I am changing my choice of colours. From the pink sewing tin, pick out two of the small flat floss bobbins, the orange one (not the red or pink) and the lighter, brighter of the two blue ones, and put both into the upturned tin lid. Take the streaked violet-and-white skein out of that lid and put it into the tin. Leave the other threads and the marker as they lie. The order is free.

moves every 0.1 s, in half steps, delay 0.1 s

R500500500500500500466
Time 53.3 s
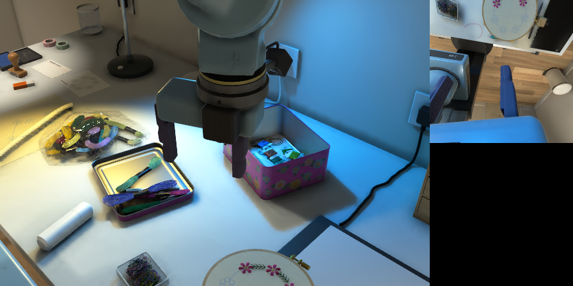C536 R503584353502600502593498462072e429497343

R506504512500490500500
R512508531501476498500
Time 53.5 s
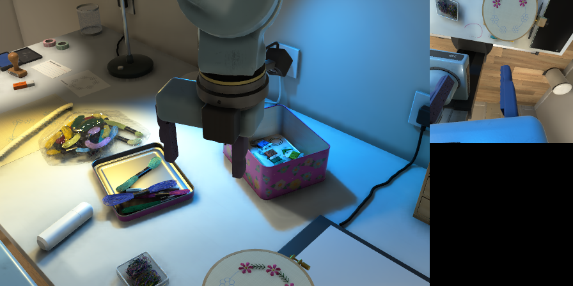C536 R503584354502600502594498465061e430497343

R520514550501462496500
R525516561502450494500
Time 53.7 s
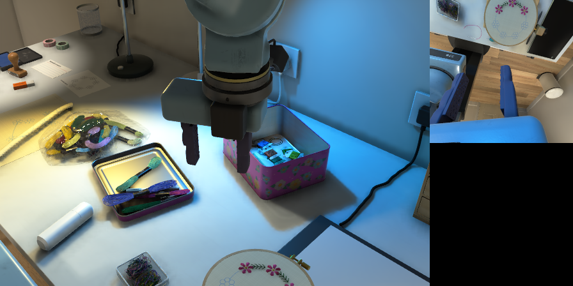C536 R505585359504600503598497478038e432498344

R528518566502438494500
R529520569502430491500
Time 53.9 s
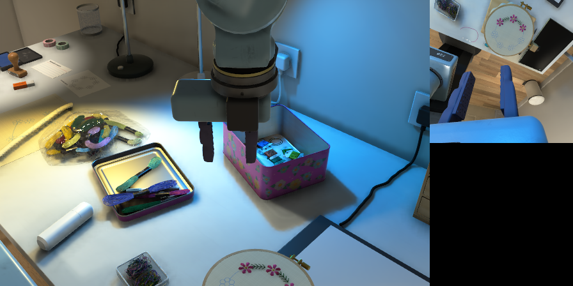C536 R508587366505600504600495501038e436499346

R527520570500426490500
R527518568500426490500
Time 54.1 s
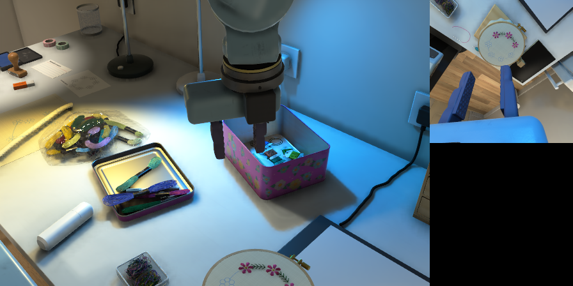C536 R511590374507600506595491529038e440500347

R527516565500428490500
R525516561498428489500
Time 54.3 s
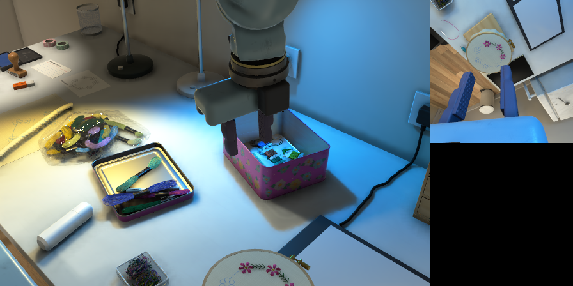C536 R514591381509599508583488554038e444502349

R523516560498426486500
R524516558498426486500
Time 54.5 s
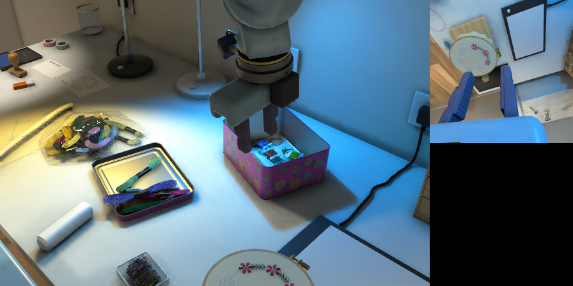C536 R517593388511599510564485575038e447503350

R524516555497428488500e539518502
R524516555495428486500e539520502
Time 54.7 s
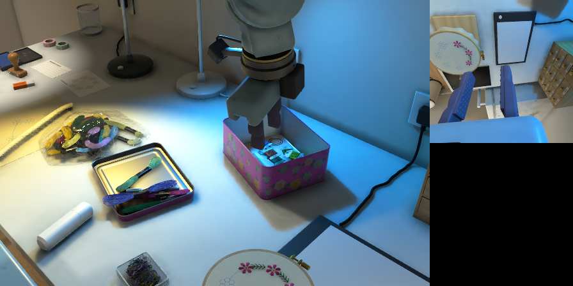C536 R519595394513598512541484590038e452505351

R522514554495428484500e538520506
R523514557495426484500
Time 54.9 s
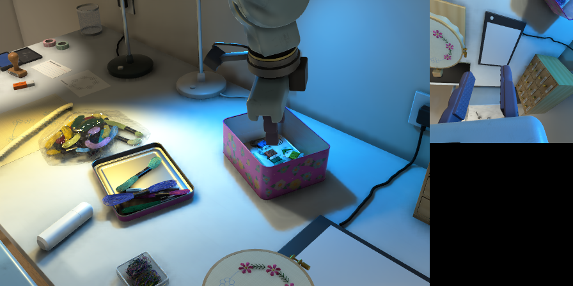C536 R522597400515598514513484598038e456508351

R522514554494428485500
R522514554493428482500
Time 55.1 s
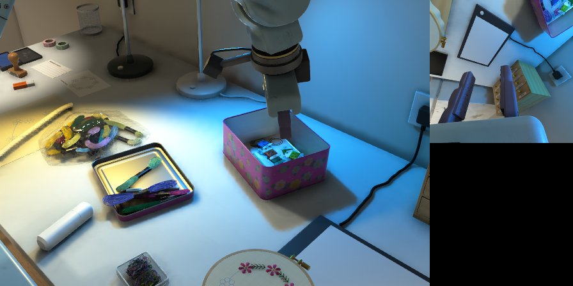C536 R524598406516597516485487598038e460510352

R520514553492430481500
R521514553492428481500
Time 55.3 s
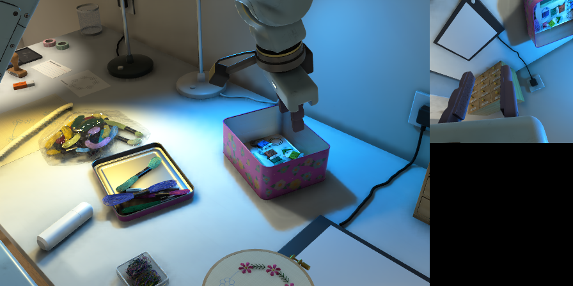C536 R526600412519597517458492591038e464513354

R522514554492428481500
R522514551490430480500
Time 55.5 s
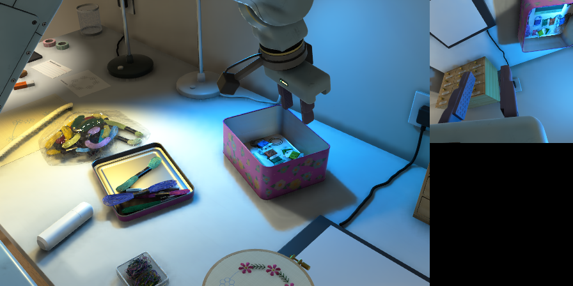C536 R529601418520596519435499576038e468516355

R520516553488430479500
R522516554488430479500
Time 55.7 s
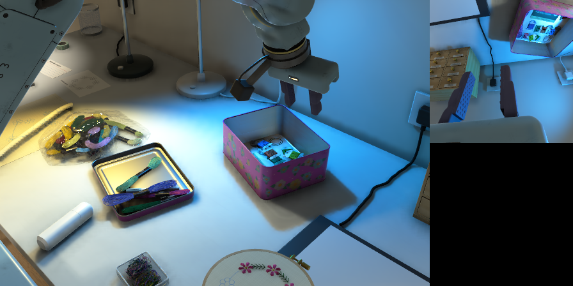C536 R531603423523595521417508556038e471519357

R522514554488430479500
R522514554488432479500e535536516
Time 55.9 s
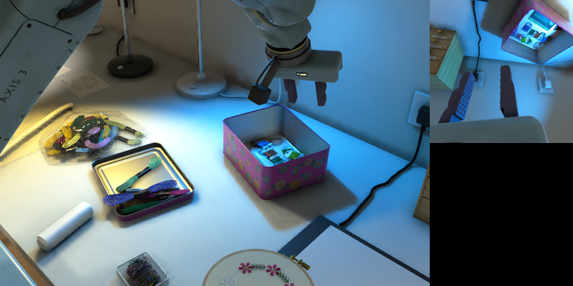C536 R534604429524594523406517531038e475522359

R523514557487430478500e536540519
R525516556486430475500e532540524
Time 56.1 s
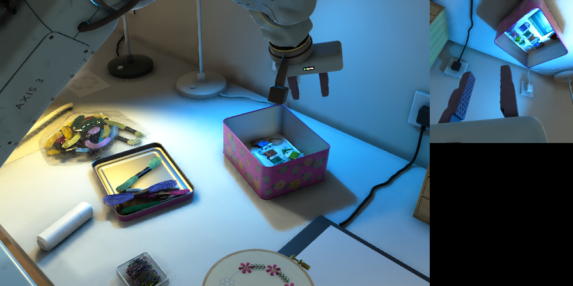C536 R536606436526593525403525504038e479527361

R524516558486432475500e528540529
R523516560484432475500e527542530
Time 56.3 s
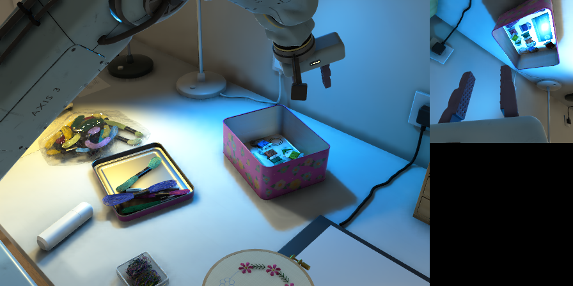C536 R539608442528592527409534478038e483531365

R525518561482432474500
R525520564485432474500
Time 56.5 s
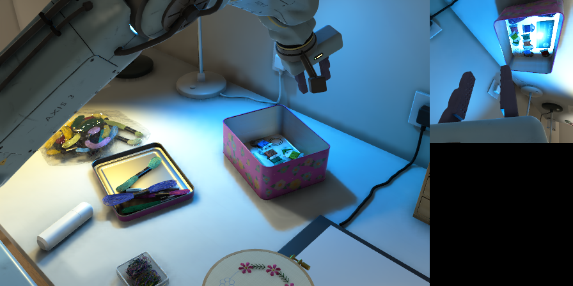C536 R541610449530591528421540453038e486536369

R527522565483434472500
R528524566482434471500
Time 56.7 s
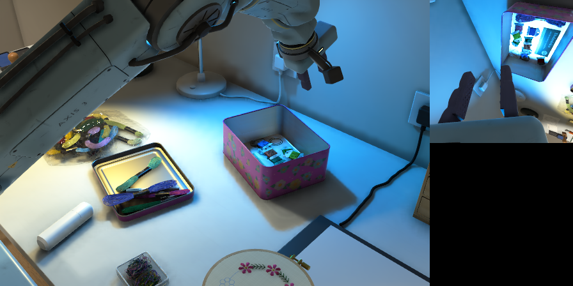C536 R544612456532590530440543433038e488542373

R527524570482436474500
R527524568484442475500
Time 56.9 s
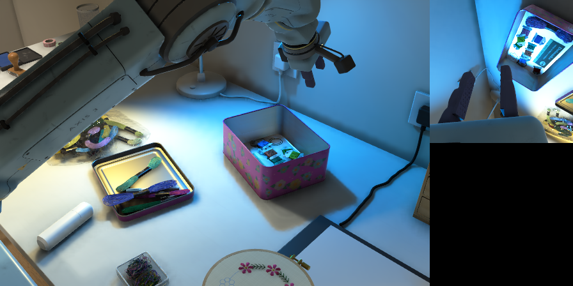C536 R547615464533589531463543417038e490549379

R524522558487454478500
R520518550490464483500
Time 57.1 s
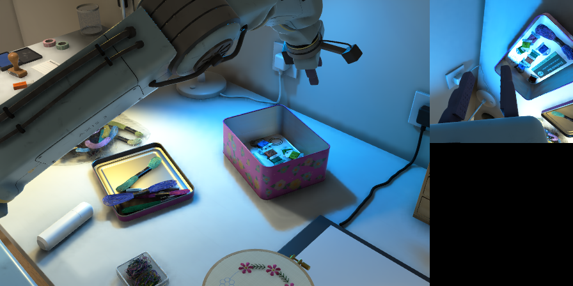C536 R550617470535588533483540410038e490555385

R515512534493476490500
R506506515496490495500
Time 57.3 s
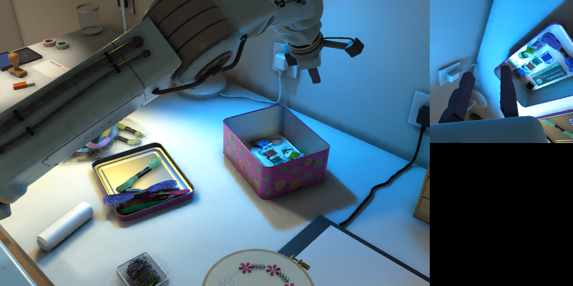C536 R551619474535587533493538408038e490560389

hold
hold
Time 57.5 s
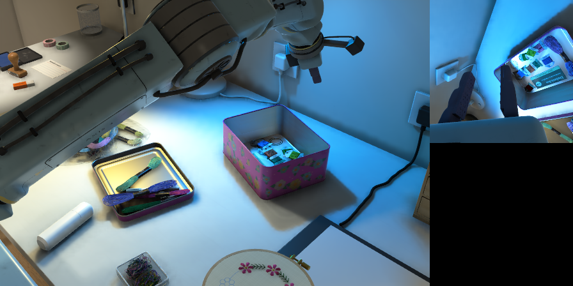C536 R551619475536587533495538407038e490560389

R498504499502502501503
R486520502504506508500
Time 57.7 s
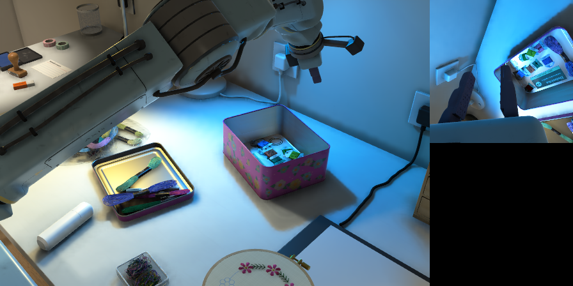C536 R551619475536587534494538408040e490560389

R471538508505514516500
R458558513506522525500
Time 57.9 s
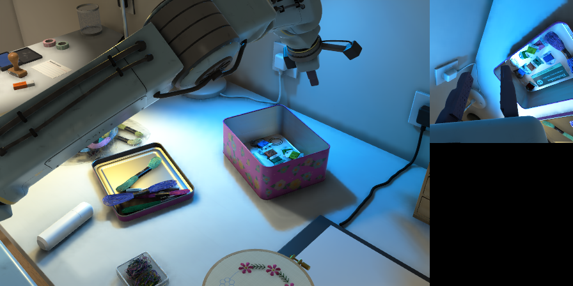C536 R548623475532589534487539409041e491561389

R449568514508530533500
R448574513509536542500
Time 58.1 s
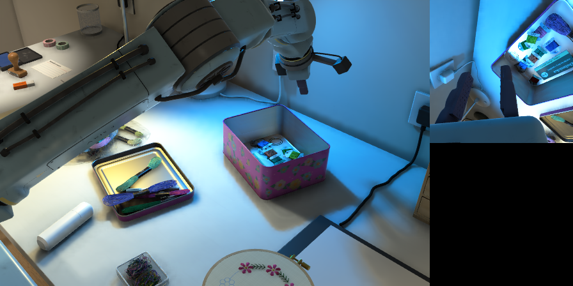C536 R543630477525591533473539412041e491564391

R442578517508542546500e512554511
R442580517505544546500
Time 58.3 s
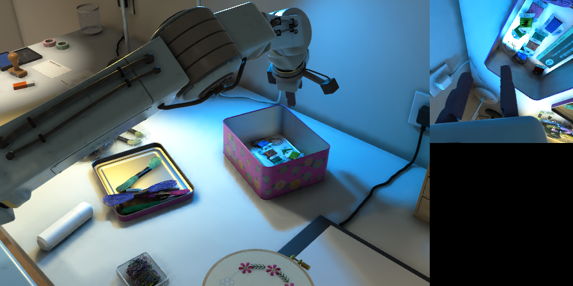C536 R537639479514593533453535419041e492570392

R444576515502542547500
R449568514500534540500
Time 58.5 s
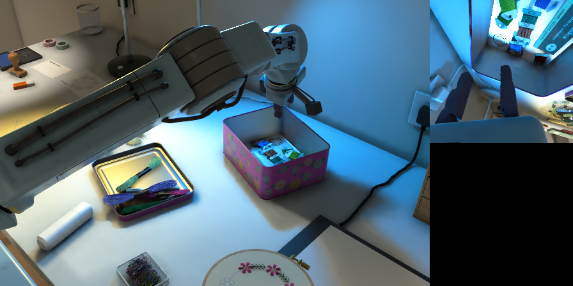C536 R531647480502595533435526429041e493576394

R455562514499528532500
R467550510499520522500
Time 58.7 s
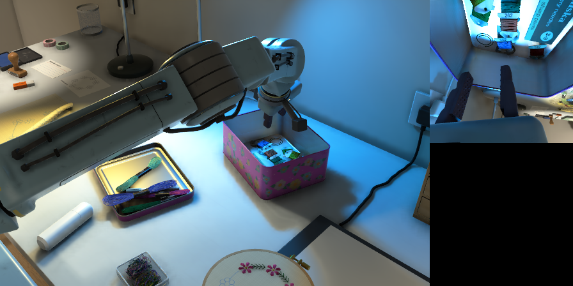C536 R526654482494594532425517436041e493581396

R478538506499514514500
R489520504
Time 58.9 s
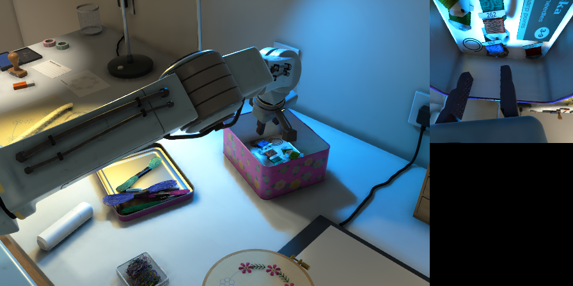C536 R523659482490594532420512441041e493585397

R496506502
hold
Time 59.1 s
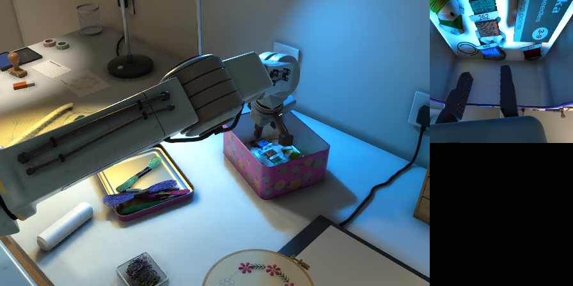C536 R523660483490594532420512441041e493585397

hold
R499518502
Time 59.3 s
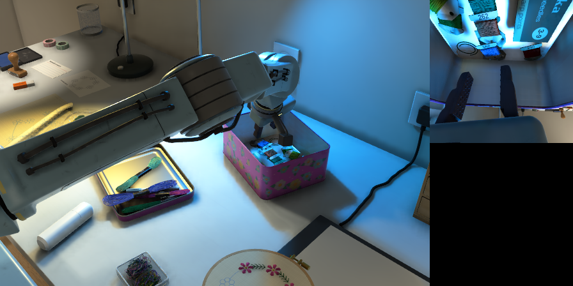C536 R523660483490594532420512441041e493585397

R498534503
R496540505
